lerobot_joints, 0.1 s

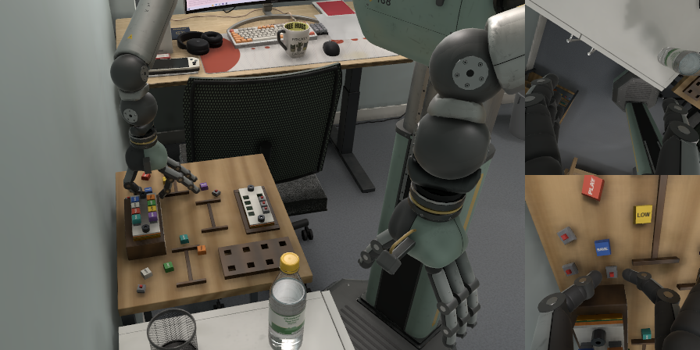R joints 75 52 -111 85 -56 -6 -30, 497 -373 844, 0 0 -100, -89 46 0, 25, tips 0 -23 145, 23 102 129, 0 20 147, -23 102 129. L joints -51 133 38 114 -61 15 -120, 484 308 1095, 0 0 -100, 0 -100 0, 126, tips 0 76 145, 23 -74 147, 0 -74 147, -23 -74 147. Torso joints 872. Camera 935 525 1629, -53 -60 -60, -76 65 1
{"right_j1.pos": 75.1, "right_j2.pos": 52.5, "right_j3.pos": -111.5, "right_j4.pos": 85.1, "right_j5.pos": -56.0, "right_j6.pos": -6.3, "right_j7.pos": -30.0, "right_grip.pos": 20, "right_thumb_x.pos": 0.0, "right_thumb_y.pos": -22.7, "right_thumb_z.pos": 144.7, "right_index_x.pos": 23.0, "right_index_y.pos": 102.1, "right_index_z.pos": 129.4, "right_middle_x.pos": 0.0, "right_middle_y.pos": 20.3, "right_middle_z.pos": 146.7, "right_ring_x.pos": -23.0, "right_ring_y.pos": 102.2, "right_ring_z.pos": 128.8, "left_j1.pos": -50.5, "left_j2.pos": 133.3, "left_j3.pos": 38.3, "left_j4.pos": 114.3, "left_j5.pos": -60.8, "left_j6.pos": 15.4, "left_j7.pos": -120.5, "left_grip.pos": 100, "left_thumb_x.pos": 0.0, "left_thumb_y.pos": 75.7, "left_thumb_z.pos": 144.9, "left_index_x.pos": 23.0, "left_index_y.pos": -74.1, "left_index_z.pos": 146.5, "left_middle_x.pos": 0.0, "left_middle_y.pos": -74.1, "left_middle_z.pos": 146.5, "left_ring_x.pos": -23.0, "left_ring_y.pos": -74.1, "left_ring_z.pos": 146.5, "t1.pos": 871.7}

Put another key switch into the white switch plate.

{"right_j1.pos": 74.4, "right_j2.pos": 52.1, "right_j3.pos": -111.6, "right_j4.pos": 84.5, "right_j5.pos": -55.1, "right_j6.pos": -6.4, "right_j7.pos": -30.3, "right_grip.pos": 21, "right_thumb_x.pos": 0.0, "right_thumb_y.pos": -23.1, "right_thumb_z.pos": 144.6, "right_index_x.pos": 23.0, "right_index_y.pos": 101.9, "right_index_z.pos": 129.4, "right_middle_x.pos": 0.0, "right_middle_y.pos": 20.6, "right_middle_z.pos": 146.0, "right_ring_x.pos": -23.0, "right_ring_y.pos": 102.3, "right_ring_z.pos": 128.7, "left_j1.pos": -50.5, "left_j2.pos": 133.3, "left_j3.pos": 38.3, "left_j4.pos": 114.3, "left_j5.pos": -60.8, "left_j6.pos": 15.3, "left_j7.pos": -120.4, "left_grip.pos": 100, "left_thumb_x.pos": 0.0, "left_thumb_y.pos": 75.7, "left_thumb_z.pos": 144.9, "left_index_x.pos": 23.0, "left_index_y.pos": -74.1, "left_index_z.pos": 146.5, "left_middle_x.pos": 0.0, "left_middle_y.pos": -74.1, "left_middle_z.pos": 146.5, "left_ring_x.pos": -23.0, "left_ring_y.pos": -74.1, "left_ring_z.pos": 146.5, "t1.pos": 871.7}
